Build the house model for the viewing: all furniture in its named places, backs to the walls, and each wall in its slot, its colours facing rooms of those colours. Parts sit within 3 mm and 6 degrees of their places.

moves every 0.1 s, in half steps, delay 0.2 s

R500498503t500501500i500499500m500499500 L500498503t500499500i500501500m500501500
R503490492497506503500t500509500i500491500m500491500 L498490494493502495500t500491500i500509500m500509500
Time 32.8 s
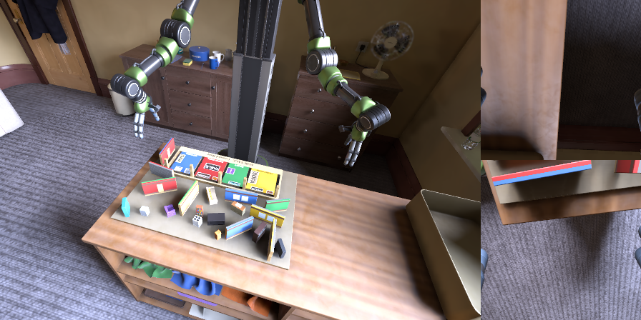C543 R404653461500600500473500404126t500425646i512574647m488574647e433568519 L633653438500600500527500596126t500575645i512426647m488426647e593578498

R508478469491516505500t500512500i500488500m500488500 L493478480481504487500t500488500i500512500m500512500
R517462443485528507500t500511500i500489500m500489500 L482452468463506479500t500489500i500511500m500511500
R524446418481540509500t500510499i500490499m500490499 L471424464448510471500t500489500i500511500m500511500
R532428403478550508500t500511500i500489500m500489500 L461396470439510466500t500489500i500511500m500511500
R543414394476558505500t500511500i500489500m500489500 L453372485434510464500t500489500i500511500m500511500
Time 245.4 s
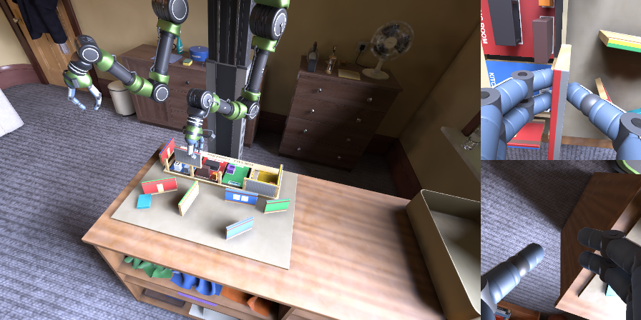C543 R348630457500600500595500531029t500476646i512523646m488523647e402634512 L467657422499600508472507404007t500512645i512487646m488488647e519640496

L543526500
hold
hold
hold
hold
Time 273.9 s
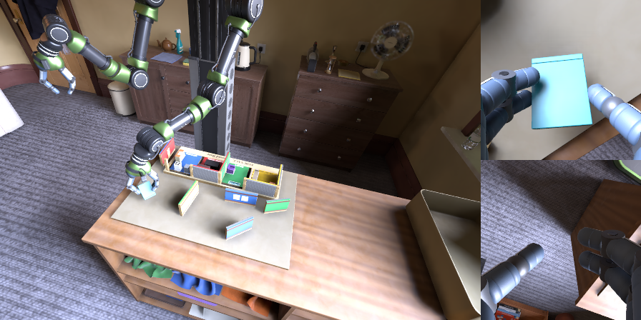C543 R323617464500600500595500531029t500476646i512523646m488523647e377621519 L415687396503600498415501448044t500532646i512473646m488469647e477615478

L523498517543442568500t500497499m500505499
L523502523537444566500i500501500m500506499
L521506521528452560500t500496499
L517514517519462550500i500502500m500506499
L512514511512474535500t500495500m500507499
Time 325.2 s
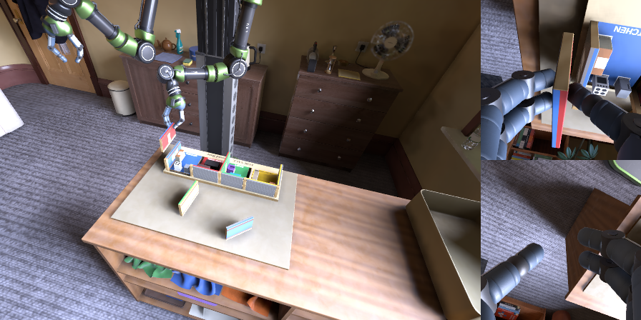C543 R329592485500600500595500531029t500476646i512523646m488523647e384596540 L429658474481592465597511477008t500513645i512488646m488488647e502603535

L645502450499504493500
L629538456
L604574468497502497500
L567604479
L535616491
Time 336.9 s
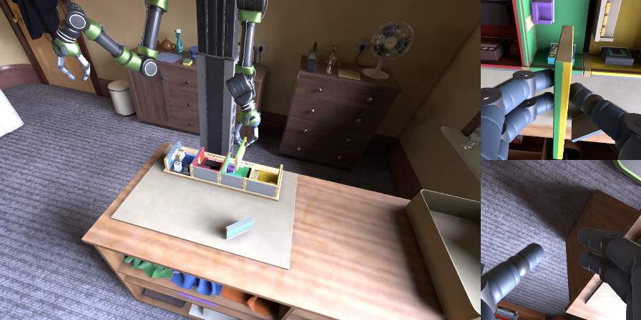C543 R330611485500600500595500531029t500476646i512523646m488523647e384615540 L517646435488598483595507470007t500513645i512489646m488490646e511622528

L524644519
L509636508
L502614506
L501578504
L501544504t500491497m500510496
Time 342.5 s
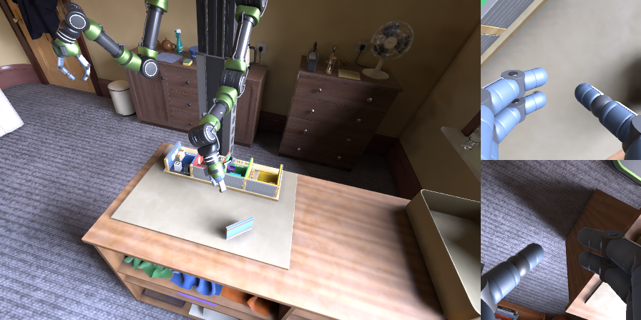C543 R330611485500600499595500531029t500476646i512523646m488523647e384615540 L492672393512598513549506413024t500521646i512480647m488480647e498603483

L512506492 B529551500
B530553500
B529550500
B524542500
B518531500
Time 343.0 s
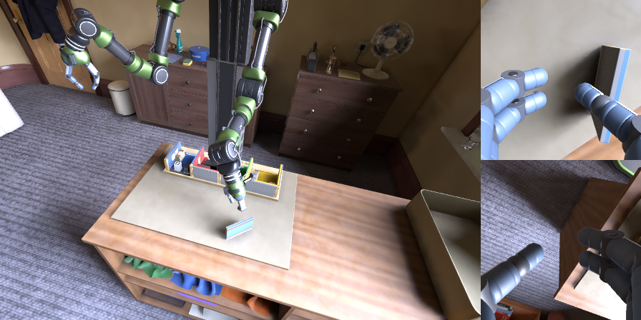C543 R351610463500600500595500531029t500476646i512523646m488523647e402615521 L512673371512598514549506413024t500521646i512480647m488480647e516603465

B510518499
hold
hold
hold
hold
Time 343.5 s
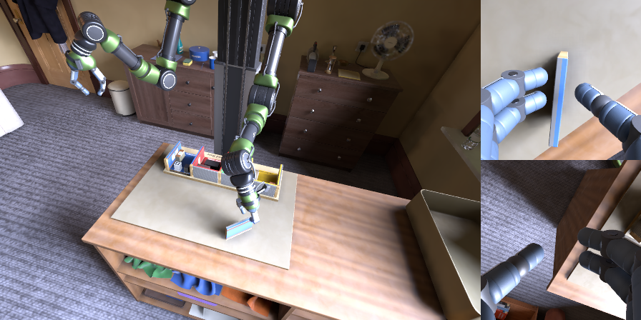C543 R360610455500600500595500531029t500476646i512523646m488523647e414615510 L521672362512598514549506413024t500521646i512480647m488480647e527604454

hold
hold
hold
hold
L500496506500500500500
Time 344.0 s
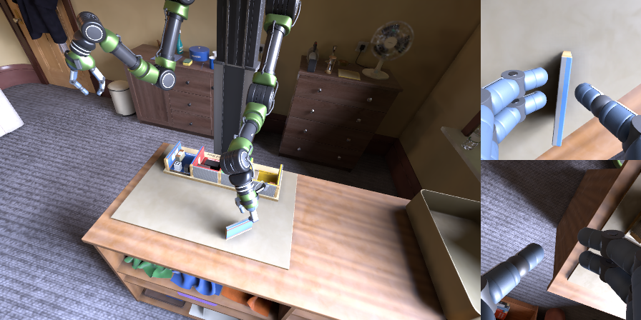C543 R359611455500600500595500531029t500476646i512523646m488523647e413615510 L520672363512598514549506413024t500521646i512480647m488480647e527603453

hold
hold
hold
hold
L503524500
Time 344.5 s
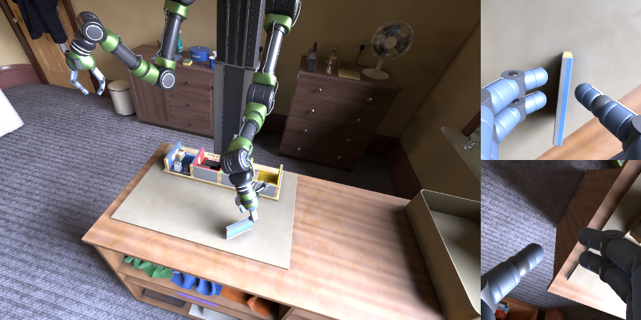C543 R359611455500600500595500531029t500476646i512523646m488523647e413615510 L520672363512598514549506413024t500521646i512480647m488480647e527603453

L503548500
L503564500
L504562502
L503544503
hold
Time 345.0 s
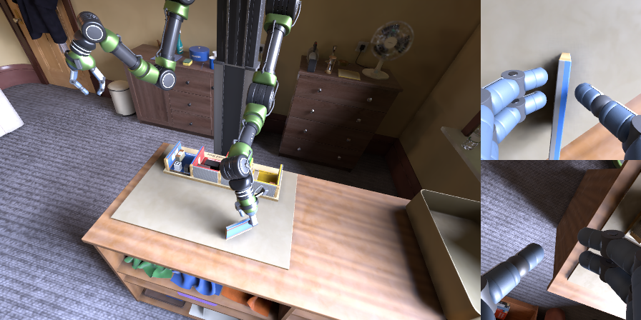C543 R359611455500600500595500531029t500476646i512523646m488523647e413615510 L520678363512598514549506413024t500521646i512480647m488480647e527602452

hold
Lt500496500i500504500m500504500
Lt500495500i500505500m500505500
L501498502t500495500i500505500m500505500
Lt500495500i500505500m500505500
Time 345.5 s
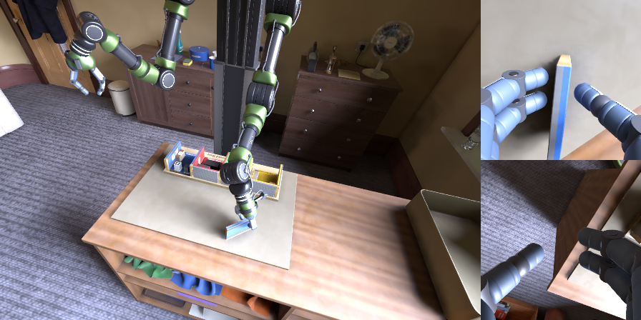C543 R359611455500600500595500531029t500476646i512523646m488523647e413615510 L521684363512598514549506413021t500519646i512482647m488482647e526600450

Lt500495500i500505500m500505500
Lt500495500i500505500m500505500
Lt500499500i500505500m500506500
Lt500496498i500503498m500503498
Lt500492496i500505497m500506497
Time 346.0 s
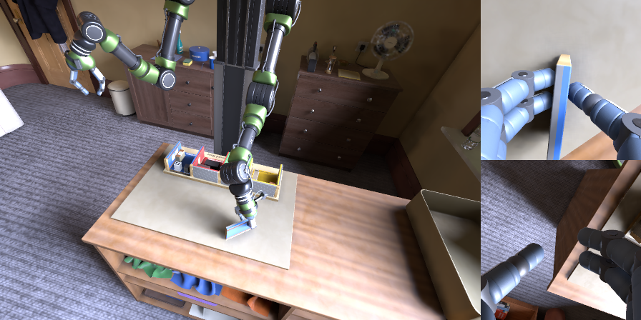C543 R359611455500600500595500531029t500476646i512523646m488523647e413615510 L521684362512598514549506413009t500514646i512487647m488487647e526600450

Lt500487494i500507496m500507496
Lt500489495
L501488502m500508497
L500476503t500490496i500508497
L500464503
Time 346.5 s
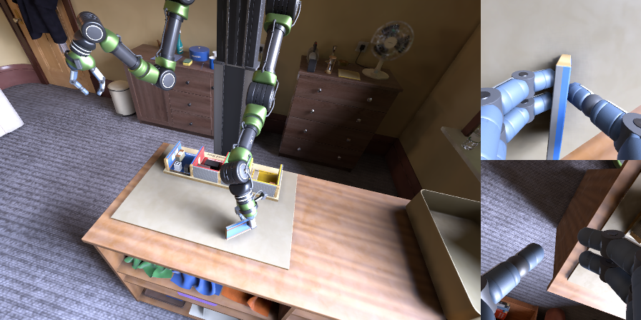C543 R359611455500600500595500531029t500476646i512523646m488523647e413615510 L521684362512598514549506413007t500512645i512488646m488488646e526600450

L500460503
L503468503
L501480502
hold
L501496502
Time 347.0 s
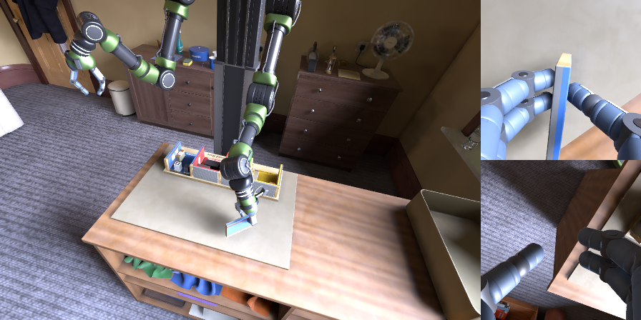C543 R359611455500600500595500531029t500476646i512523646m488523647e413615510 L520678362512598514549506413007t500512645i512488646m488488647e527602452

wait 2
R503494503 L503492503
R503480503e499482498 L501480502e499480496
R501462502e497464497 L501460502e500462497
R501444502e496448495 L501444502e499448496
R500438503e496442495 L501438504e499444498
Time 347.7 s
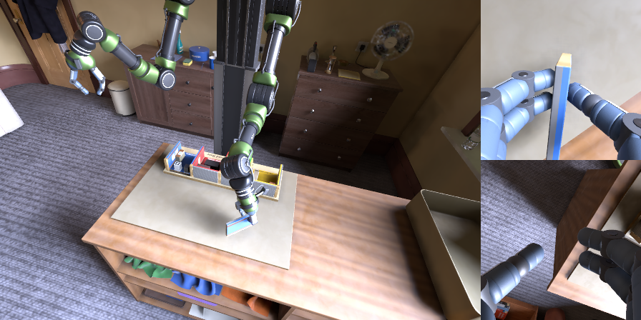C543 R359610455500600500595500531029t500476646i512523646m488523647e413615510 L521676362512598514549506413007t500512645i512488646m488488647e527602452

R501442504e499444498 L501444504e499442496
R501458504e503452503 L501458504e498444494
L501476502
hold
hold
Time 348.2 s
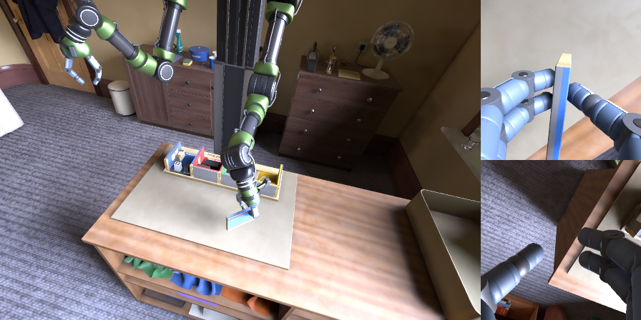C543 R359600455500600500595500531029t500476646i512523646m488523647e413604510 L521667363512598514549506413007t500512645i512488646m488488647e527592452

hold
hold
hold
L486490517501488502500
L466484535501472502500
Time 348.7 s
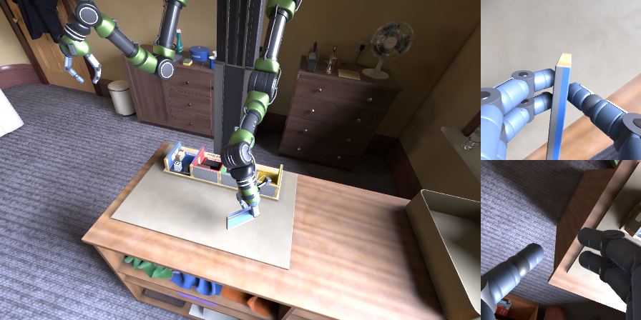C543 R359598455500600500595500531029t500476646i512523646m488523647e413603510 L521665362512598514549506413007t500512645i512488646m488488647e527590452

R501498502 L439480558503454503500
L417482578502438506500
L401484594502424509500
L392486605501412513500
L393490615496406520500
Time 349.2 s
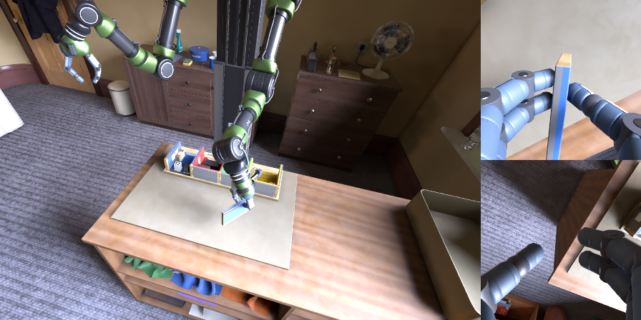C543 R359598455500600500595500531029t500476646i512523646m488523647e413603510 L513663370507598517566508425007t500512645i512488646m488488647e524591455

L397492619488404526500
L404498624482406534500
L408500625479408540500
L409502627481410545500
L406500624487410549500m500509496
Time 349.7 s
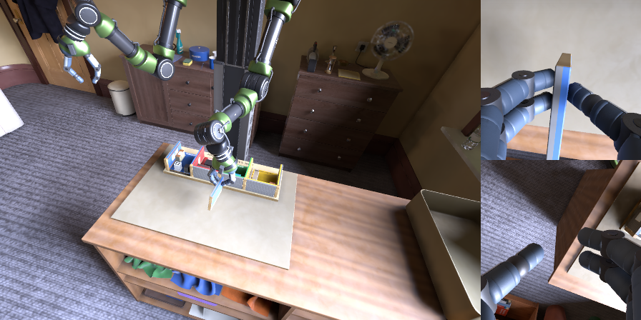C543 R359598455500600500595500531029t500476646i512523646m488523647e413603510 L491661391484598508596518477007t500512645i512488646m488488647e522599468

L402496619495408549500
L399490615502406548500
L392486610511406543500
L388482606520406538500
L382478602526408530500
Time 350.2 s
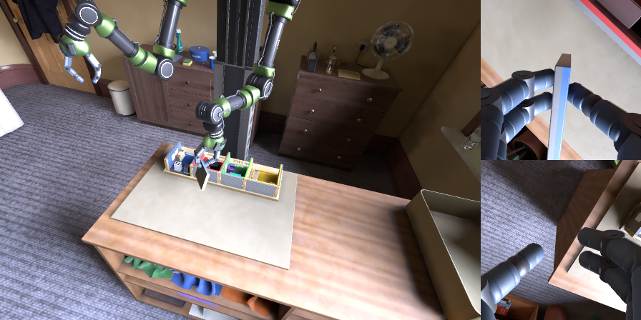C543 R359598455500600500595500531029t500476646i512523646m488523647e413603510 L470661415458588480582547533007t500512645i512488646m488488646e529608491

L380480599530412519500
L382486584531420505500
L389498567532432491500
L413512544531450481500
L437518523526468478500
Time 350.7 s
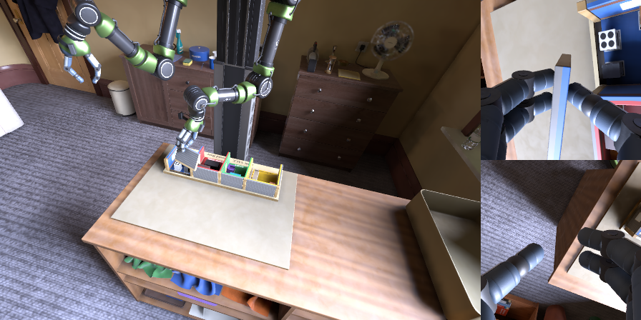C543 R359598455500600500595500531029t500476646i512523646m488523647e413603510 L447657434461585465537549579007t500512645i512488646m488488646e527608496

L467516510517484483500
hold
hold
hold
hold
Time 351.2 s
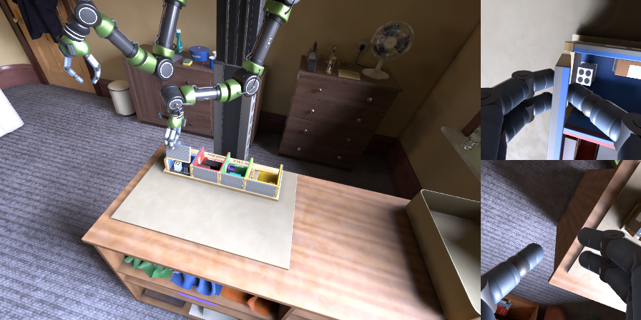C543 R358599455500600500595500531029t500476646i512523646m488523647e413603510 L435660439480594472521532592007t500512645i512488646m488488646e514604489

hold
L502502499501502502500
L503504497500502503500
L503508497
L503508500501502502500
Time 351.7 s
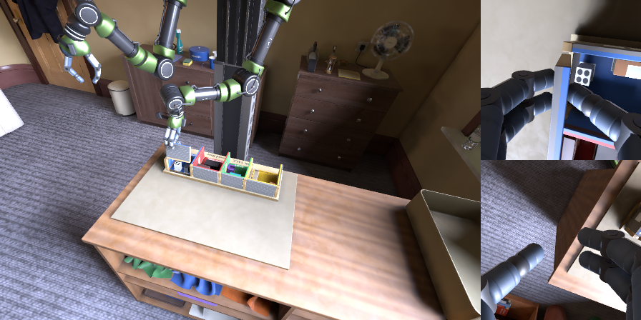C543 R359598455500600500595500531029t500476646i512523646m488523647e413603510 L435660439480594473522532592007t500512645i512488646m488488646e513603489

L503508500
L503506500503500500500t500491497
L502506499504500499500
L500506497504500499500
L502508496507500499500
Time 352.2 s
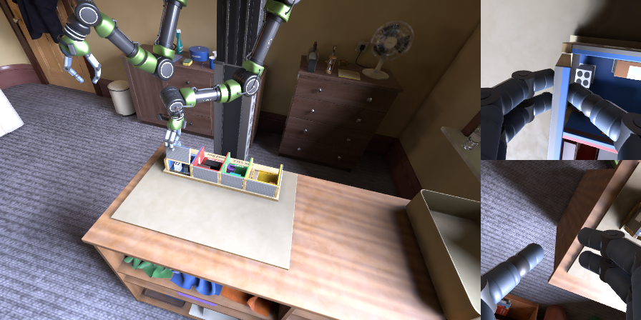C543 R359598455500600500595500531029t500476646i512523646m488523647e413603510 L435662439478594474522531592007t500513645i512488646m488488646e513603488

L502510496507500499500
L502508496507500499500
L502504499
hold
hold
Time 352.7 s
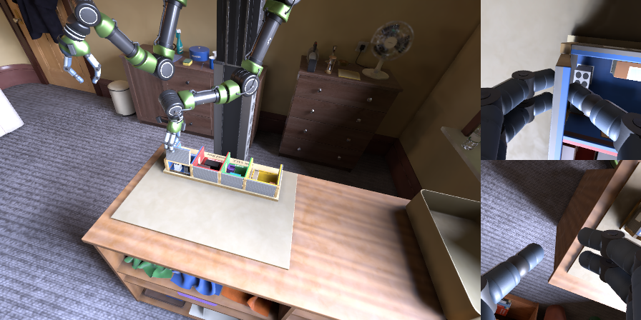C543 R359598455500600500595500531029t500476646i512523646m488523647e413603510 L435664438479595478523527594007t500513645i512488646m488488646e512602486

hold
L502506499504500499500
L500514494509500498500
L501524489516500497500
L500530484521500497500
L498536483524502495500
